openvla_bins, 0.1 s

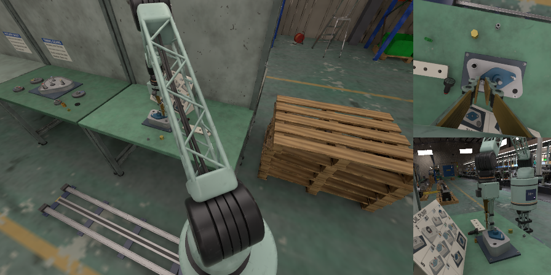R -307 -184 1232, 0 69 72, -94 -25 24, 14. Base. Camera 859, 0 -70 -72

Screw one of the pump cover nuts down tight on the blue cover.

128 129 127 128 148 149 0 128 128 128
